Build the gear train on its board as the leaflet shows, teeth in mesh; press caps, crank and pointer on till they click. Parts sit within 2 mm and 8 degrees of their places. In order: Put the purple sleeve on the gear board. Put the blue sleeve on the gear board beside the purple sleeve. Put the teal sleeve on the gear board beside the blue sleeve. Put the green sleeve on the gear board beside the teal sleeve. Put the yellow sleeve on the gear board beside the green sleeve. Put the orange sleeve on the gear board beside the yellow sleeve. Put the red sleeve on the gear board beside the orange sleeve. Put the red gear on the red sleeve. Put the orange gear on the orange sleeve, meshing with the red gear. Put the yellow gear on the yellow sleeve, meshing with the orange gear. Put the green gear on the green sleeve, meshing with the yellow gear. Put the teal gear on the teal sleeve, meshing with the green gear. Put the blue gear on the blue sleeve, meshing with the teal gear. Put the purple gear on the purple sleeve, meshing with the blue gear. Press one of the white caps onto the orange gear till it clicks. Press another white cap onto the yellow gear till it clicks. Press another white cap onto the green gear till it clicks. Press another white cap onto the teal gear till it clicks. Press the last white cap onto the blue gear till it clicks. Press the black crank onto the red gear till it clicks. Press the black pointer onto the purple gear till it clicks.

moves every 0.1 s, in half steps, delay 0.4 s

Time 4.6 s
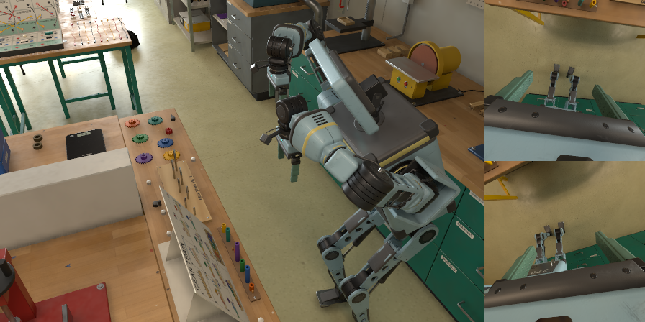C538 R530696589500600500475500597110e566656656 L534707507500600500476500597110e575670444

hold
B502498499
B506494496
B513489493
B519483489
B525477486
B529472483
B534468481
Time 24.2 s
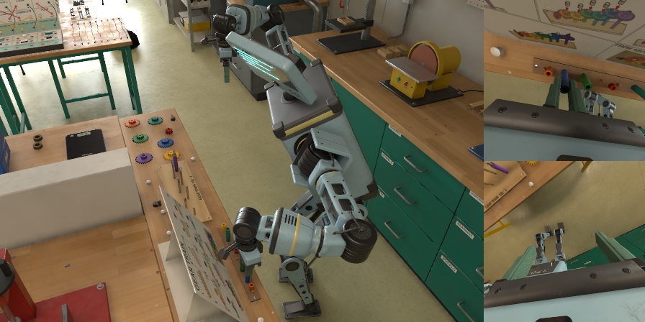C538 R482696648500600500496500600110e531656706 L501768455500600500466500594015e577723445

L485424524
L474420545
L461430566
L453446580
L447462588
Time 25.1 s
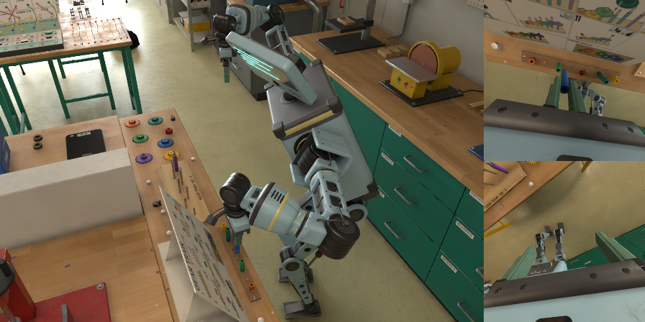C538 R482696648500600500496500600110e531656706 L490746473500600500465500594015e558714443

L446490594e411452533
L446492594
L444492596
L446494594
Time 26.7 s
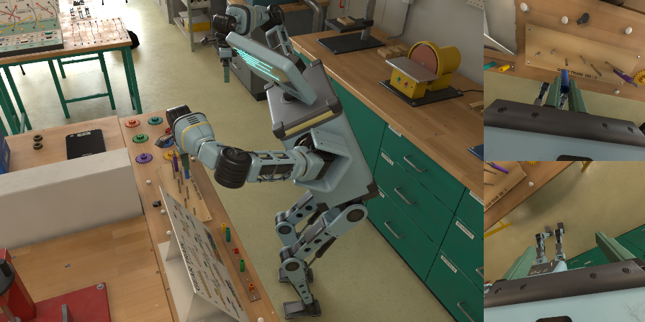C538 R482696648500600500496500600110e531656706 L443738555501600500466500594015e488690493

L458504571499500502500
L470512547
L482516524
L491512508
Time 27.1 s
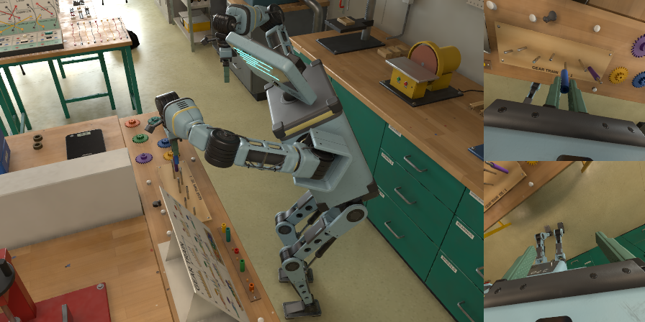C538 R482696649500600500496500600110e531656706 L432737575501600501466500594015e481690516

hold
hold
hold
hold
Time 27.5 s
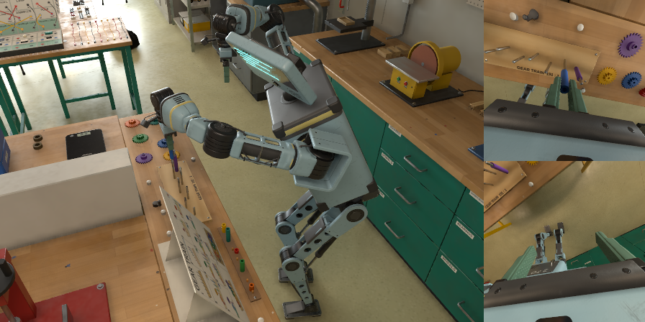C538 R482696648500600500496500600110e531656706 L428740582500600500466500594015e480692526

hold
L500502500
L500506500
L500508500
L501508498
L501508498
L500508500
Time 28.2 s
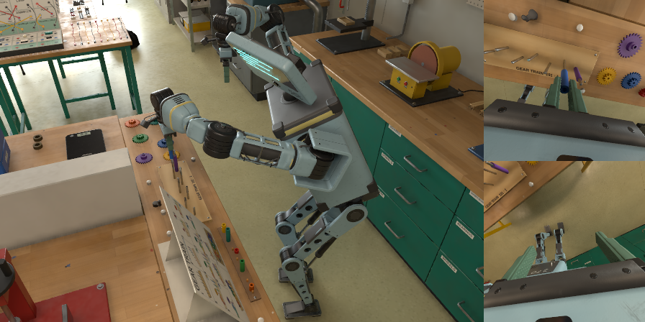C538 R482696648500600500496500600110e531656706 L427740582500600500466500594015e480693526

L500508500
hold
hold
hold
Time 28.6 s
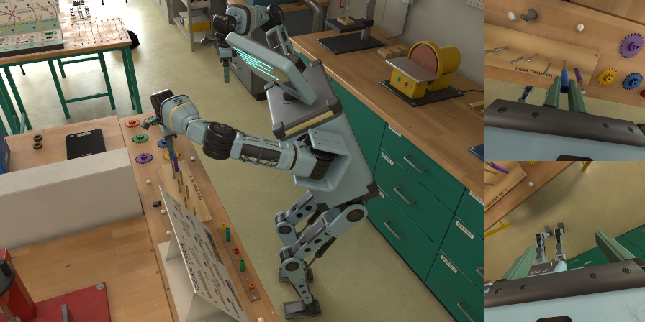C538 R482696648500600500496500600110e531656706 L428742582500600500466500594015e480693525

L500522500
L500546500
L500570500
L500580500
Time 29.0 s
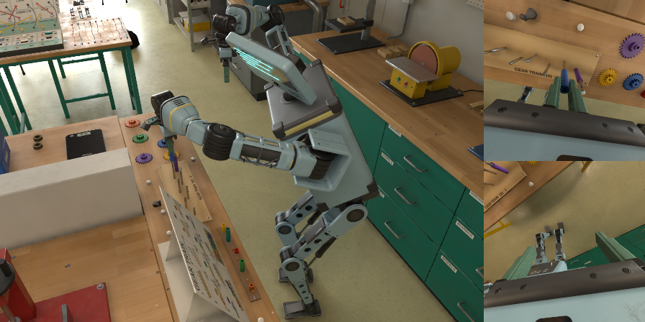C538 R482696649500600500496500600110e531656706 L428743582500600500466500594015e480694525

L501576498
L501562498
L500544500
L500528500500500500515
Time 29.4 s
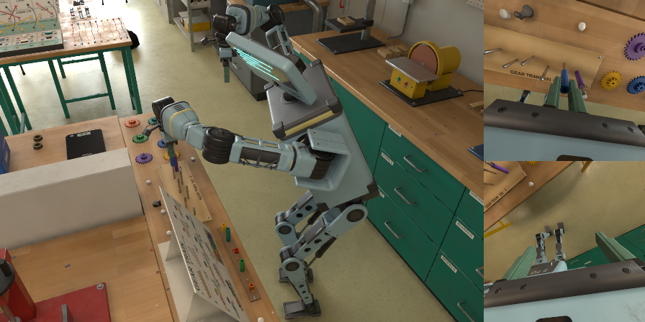C538 R482696648500600500496500600110e531656706 L428754582500600500466500594015e478700524

L500514500
hold
hold
hold
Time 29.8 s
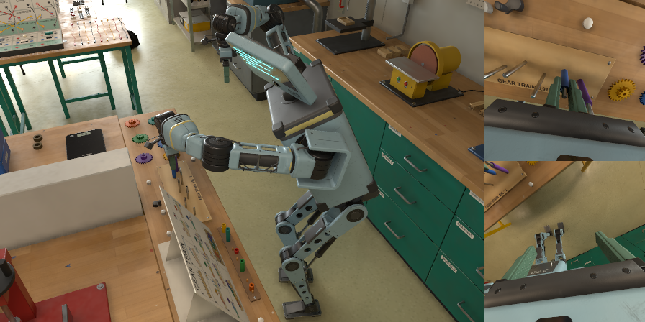C538 R482696649500600500496500600110e531656706 L428765582500600500466500594015e477705523

hold
L500466500e504474501
L501434498
L505410494
L513408482
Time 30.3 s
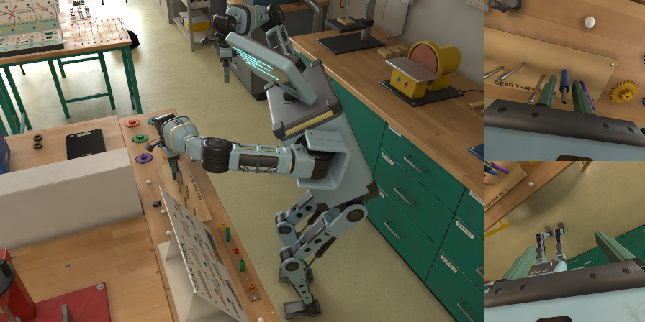C538 R482696648500600500496500600110e531656706 L428767582500600500466500594030e477706523

L528420459
L544446438
L554472420
L557492416
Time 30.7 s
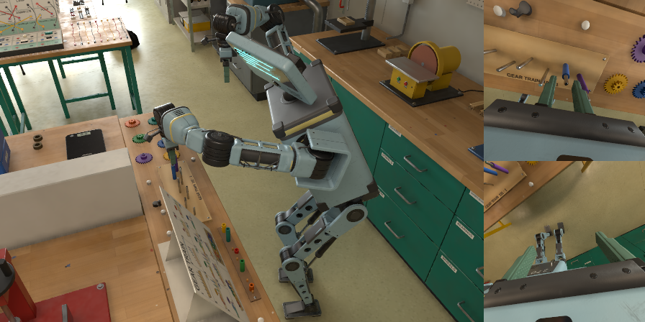C538 R482696649500600500496500600110e531656706 L429750580500600500466500594030e479696521

L559508414
L559516414e542502399
L559524414e546504407
L560526415
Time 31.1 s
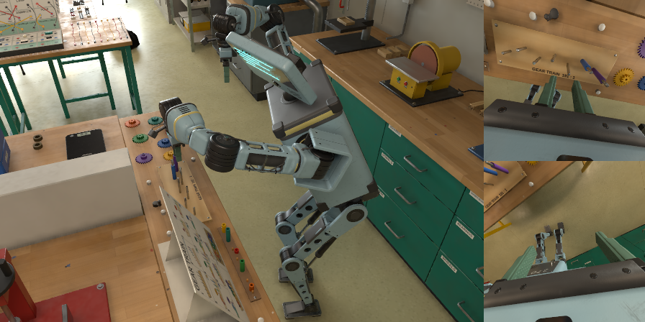C538 R482696648500600500496500600110e531656706 L439742565500600500466500594030e484691502

L560528415
L557526416
L557528416
L559526417e571518428
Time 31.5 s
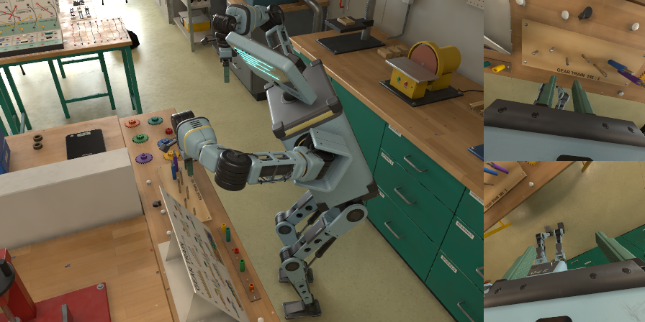C538 R482696649500600500496500600110e531656706 L452747547499600500466500594030e494692481

L559526417
L558526418
L557526416
L556526417
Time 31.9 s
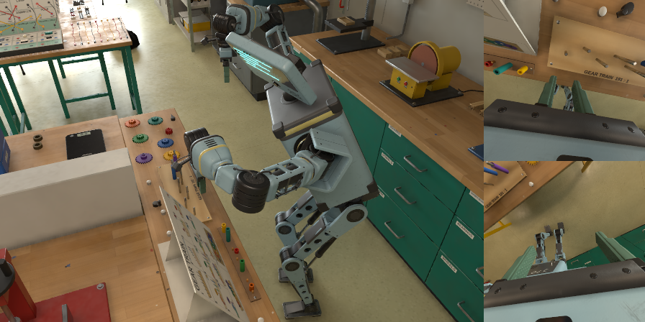C538 R482696648500600500496500600110e531656706 L464752528499600500466500594030e508697464

L554524423
L547520433
L535516449
L523512465
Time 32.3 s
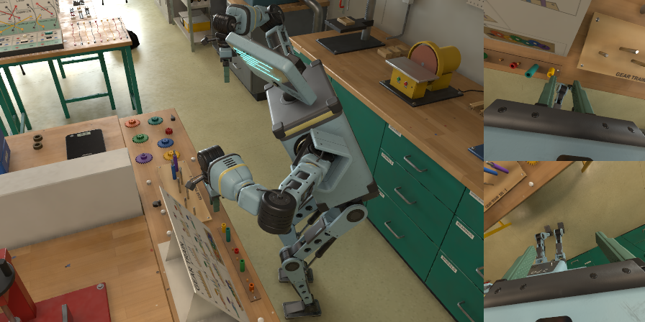C538 R482696648500600500496500600110e531656706 L476758510499600500466500594030e526704451

L511506481
hold
hold
hold
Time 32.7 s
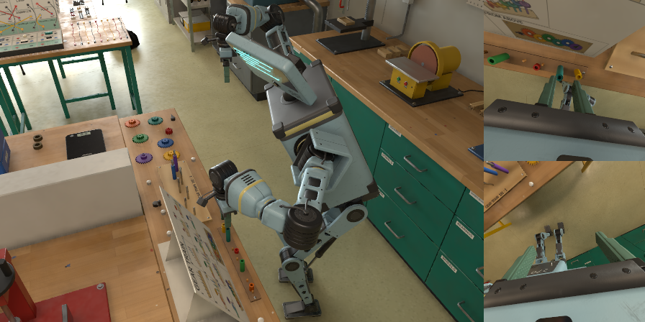C538 R482696648500600500496500600110e531656706 L484761499499600500466500594030e540710446

L500516500
L500532500
L500540500
L499538502e498502499
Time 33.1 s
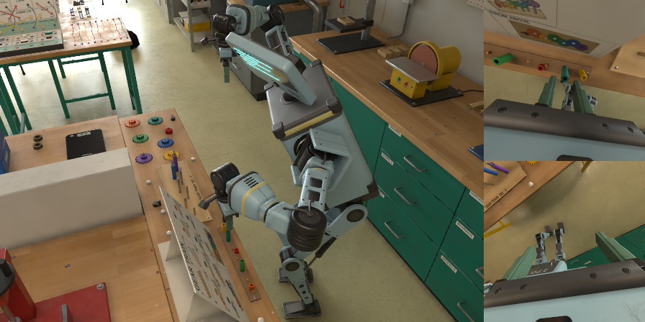C538 R482696649500600500496500600110e531656706 L485761498500600500466500594030e541710446

L502528501e500498497
L500518500
L500510500
hold
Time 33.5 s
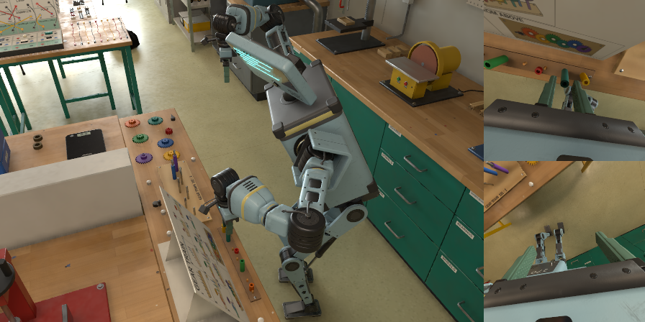C538 R482696648500600500495500600110e531656706 L484769498500600500466500594030e541711445

hold
L500500500501500498477
hold
L500500500500500500500
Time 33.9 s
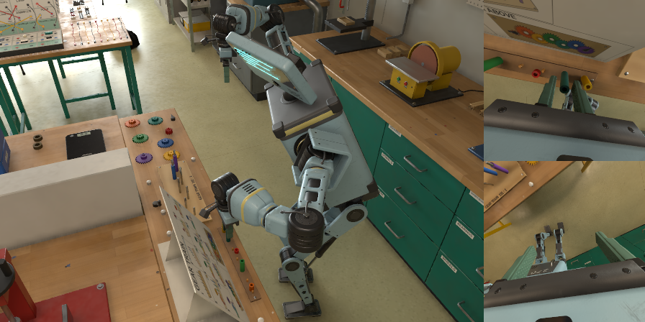C538 R482696648500600500496500600110e531656706 L485771498500600500466500594030e541711446

hold
hold
hold
L499474502
L494446508
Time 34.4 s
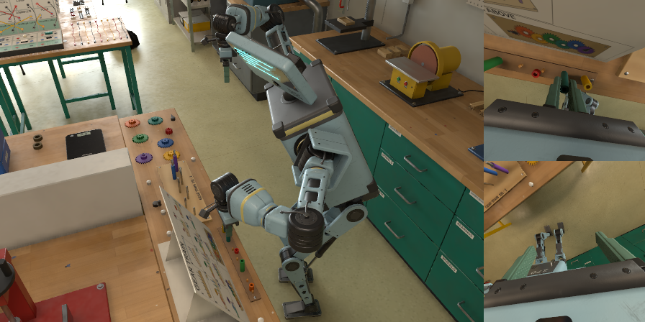C538 R482696648500600500496500600110e531656706 L485771498500600500466500594015e541711446

L481428529
L466426552
L453440570
L447454582e410450545
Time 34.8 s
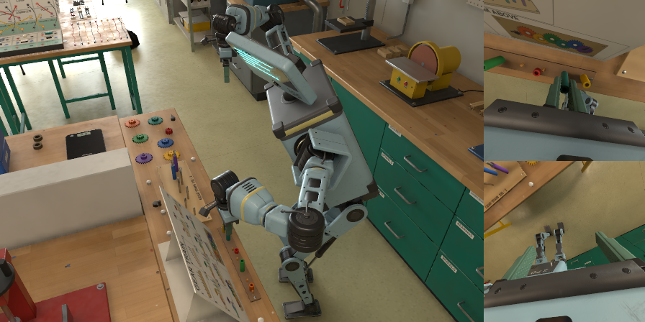C538 R482696648500600500496500600110e531656706 L484766499500600500466500594015e540710446

L443470587
L441476590
L441484590
L441486590
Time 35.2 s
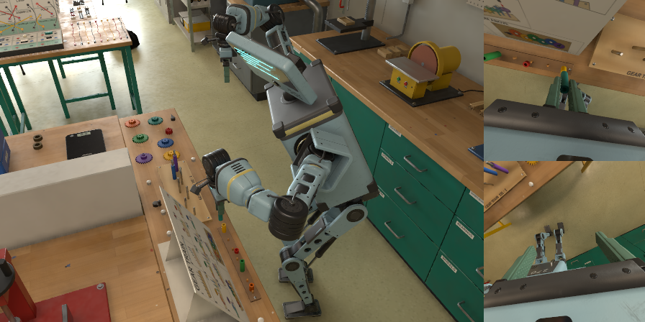C538 R482696648500600500496500600110e531656706 L475753513501600500466500594015e524701453

L441486590e427476578
L441484590e434476583
L440484592e439482586
L440486592e442490592
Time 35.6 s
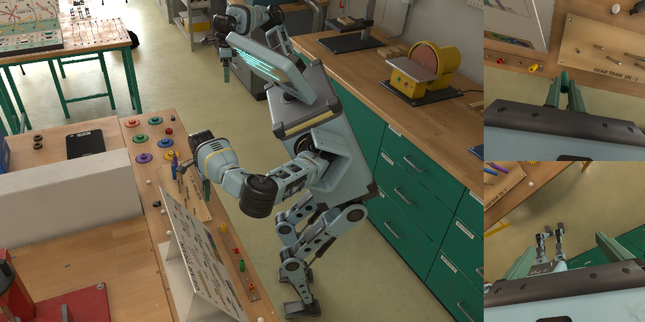C538 R482696648500600500496500600110e531656706 L463749532501600500466500594015e505695468

L441486590e451490593
L442488589
L446490580
L456498567
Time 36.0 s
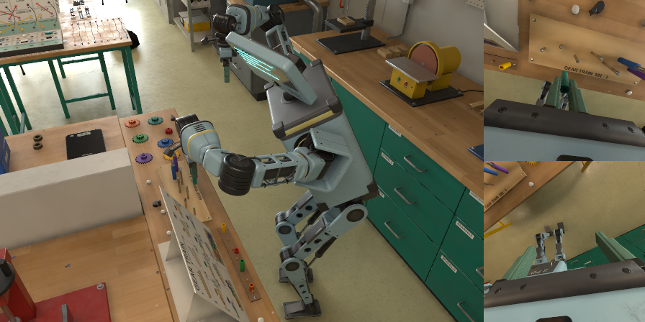C538 R482696648500600500496500600110e531656706 L450745552501600500466500594015e491691487

L468508546
L481514526
L491512508
hold
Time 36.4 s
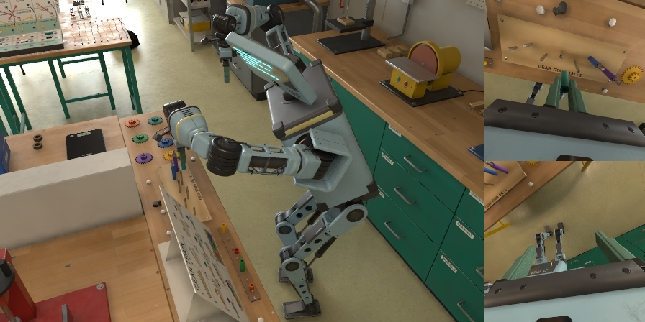C538 R482696649500600500496500600110e531656706 L439743569501600500466500594015e483691506

L500500500
hold
hold
hold
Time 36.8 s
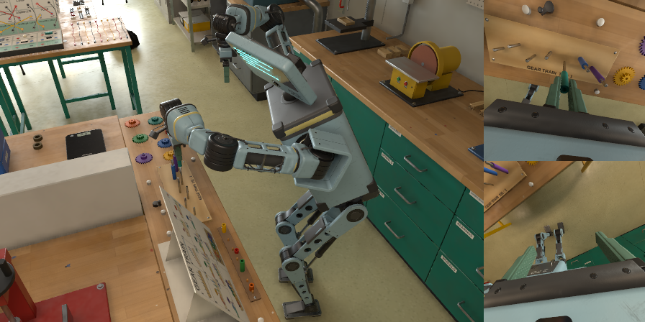C538 R482696648500600500495500600110e531656706 L436746573501600500466500594015e482693510

L498502499
L500504500
L500508500
L500508500
L500508500
L500508500
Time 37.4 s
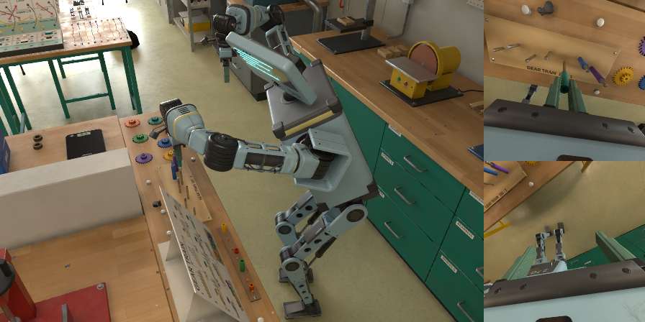C538 R482696648500600500496500600110e531656706 L436746573501600500466500594015e482693510

L501508498
L500506500
L500502500
hold
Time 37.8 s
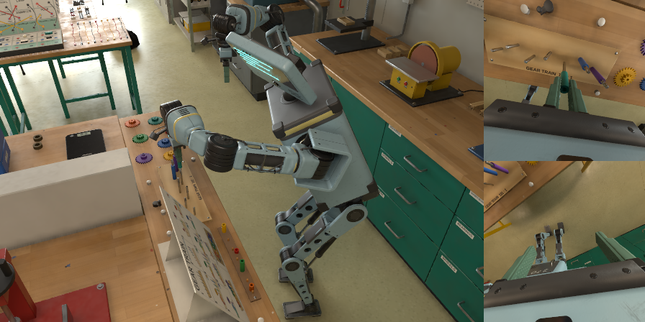C538 R482696648500600500496500600110e531656706 L436748573501600500466500594015e481694510

hold
L500520500
L500542500
L500562500
L500570500e495528496
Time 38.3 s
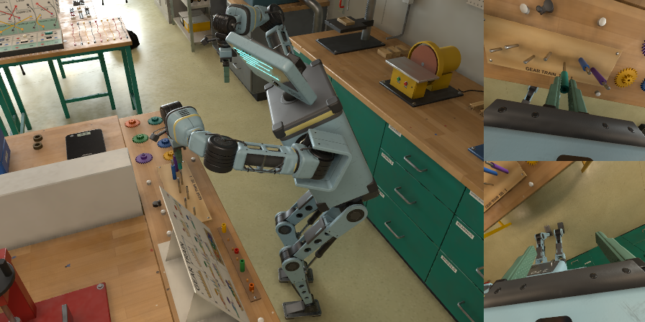C538 R482696649500600500496500600110e531656706 L436748573501600500466500594015e481694510

L501566498
L500554500
L500540500
L500524500500500500515
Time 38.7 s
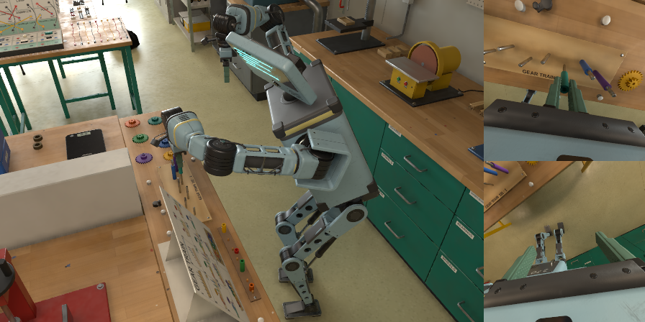C538 R482696648500600500496500600110e531656706 L436758573501600500466500594015e480700509

L500510500
hold
hold
hold
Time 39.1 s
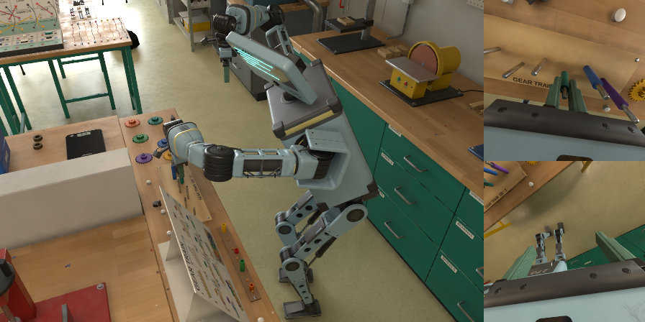C538 R482696648500600500496500600110e531656706 L436769573501600501466500594015e479704509

hold
hold
hold
hold
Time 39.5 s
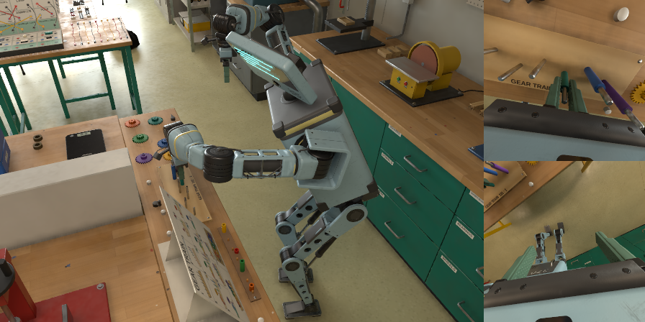C538 R482696648500600500496500600110e531656706 L436769573501600501466500594020e479704509

hold
L500466500
L501428498
L506404489
L515404476
L528422449e526456447
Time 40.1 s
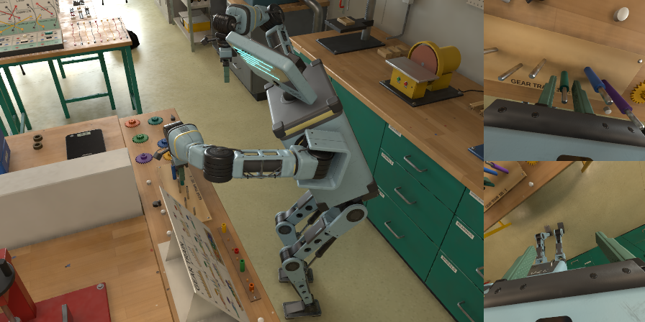C538 R482696648500600500496500600110e531656706 L436769573501600501466500594030e480703509

L541448424e538466419
L552474406e543484405
L556492404e548494404
L557508403
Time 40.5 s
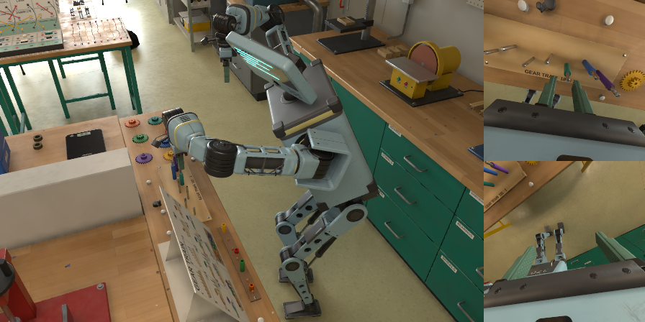C538 R482696649500600500496500600110e531656706 L439749570500600501466499594030e483693503

L555516402
L554522403
L554524406
L554524406e575522421
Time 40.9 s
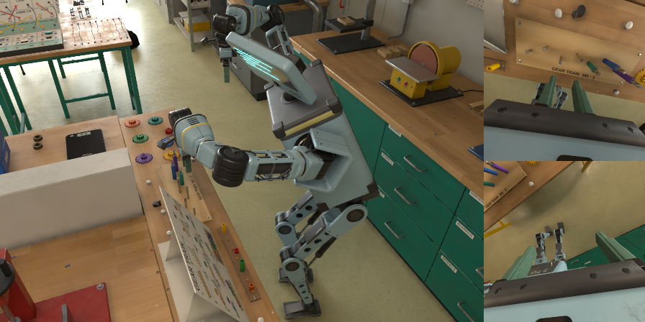C538 R482696648500600500495500600110e531656706 L449744550500600501466499594030e494691482

L554524403e581524428
L553524405e587526433
L556524404
L556522404
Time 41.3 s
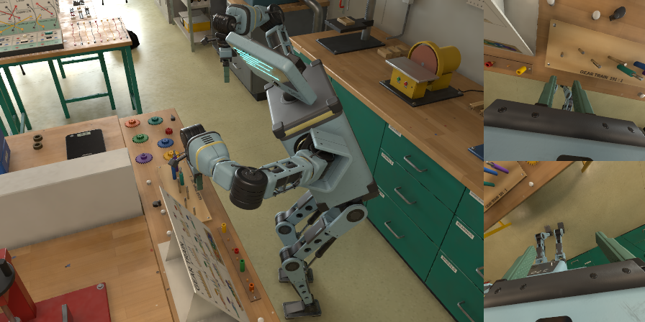C538 R482696648500600500496500600110e531656706 L461749529500600501466499594030e509697464

L556524404
L554524406
L553524405
L553522405
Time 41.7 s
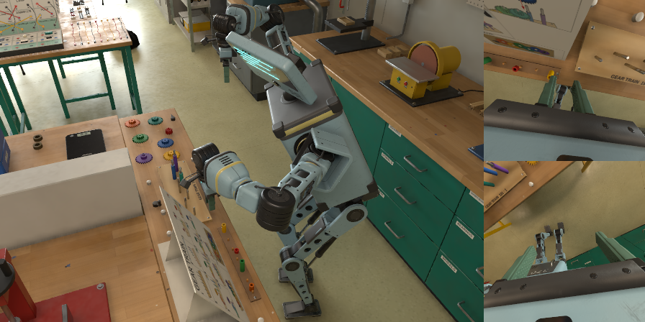C538 R482696648500600500496500600110e531656706 L473754508500600500466499594030e528703450

L554522406
L550522412
L544520420
L534516438e561526505
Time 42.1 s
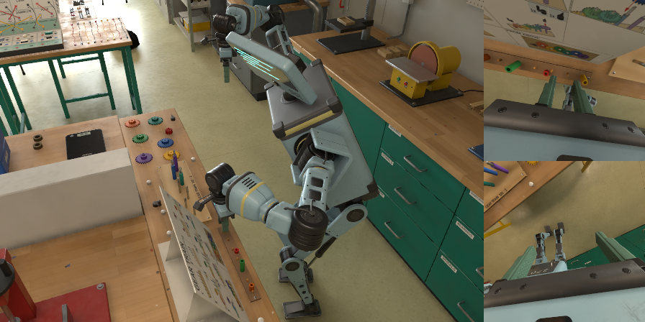C538 R482696648500600500496500600110e531656706 L484759488500600500466500594030e551712444

L524510458e539522504
L513504480
hold
L500502500
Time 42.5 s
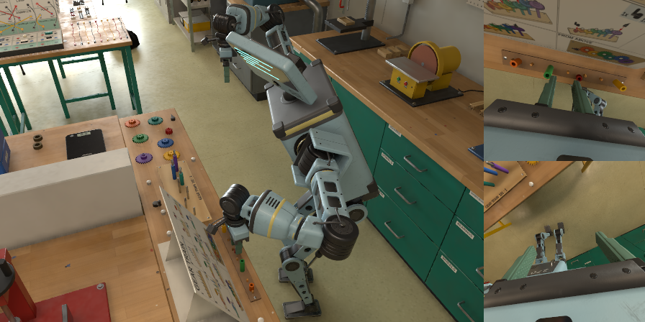C538 R482696648500600500496500600110e531656706 L494763470500600500465500594030e568719444

hold
L500502500
L500516500
L500532500
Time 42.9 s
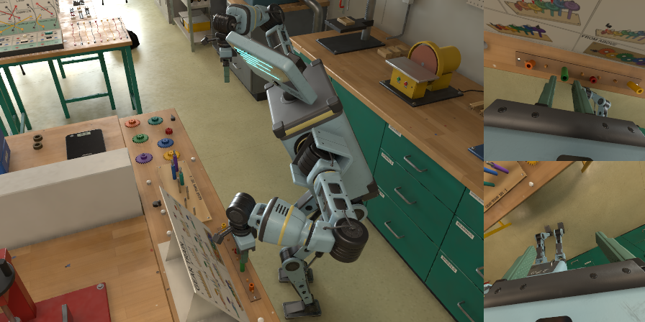C538 R482696649500600500496500600110e531656706 L497764466500600500465500594030e570720444

L500538500
L500538500
L500528500
L500518500
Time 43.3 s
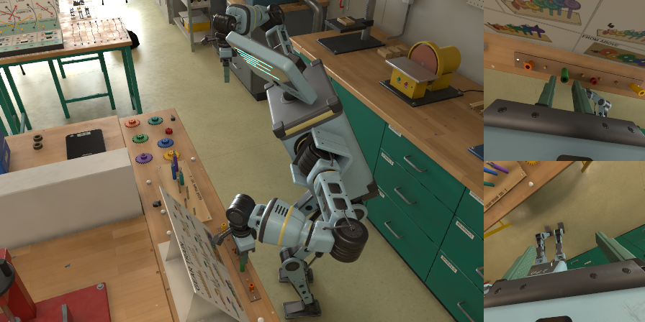C538 R482696649500600500496500600110e531656706 L497768466500600500465500594030e570720444

hold
L500502500
L500500500500500500477
hold
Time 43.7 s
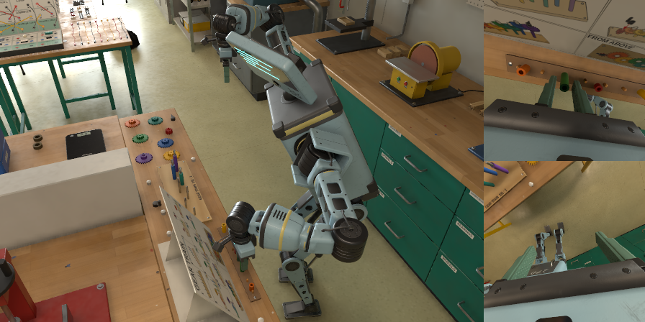C538 R482696648500600500496500600110e531656706 L497774466500600500465500594030e571720444

hold
hold
hold
hold
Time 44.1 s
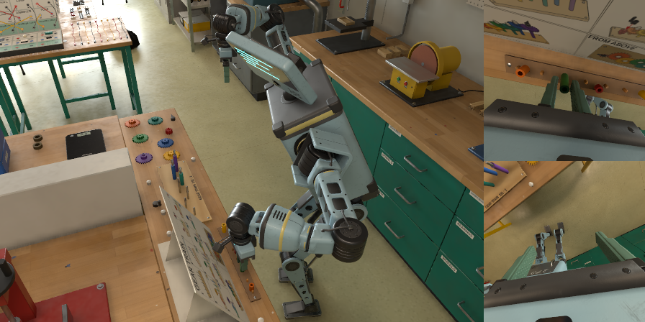C538 R482696648500600500496500600110e531656706 L497774466500600500465500594015e571720444

L498474503
L494448508
L481432529
L466430552
L452442572500500500500
L445460581
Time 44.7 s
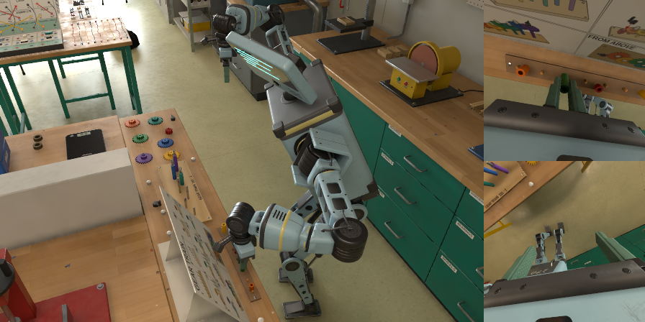C538 R482696648500600500496500600110e531656706 L496771466500600500465500594015e570720444

L442474589
L441484590
L441488590e401458526
L441490590e402454535
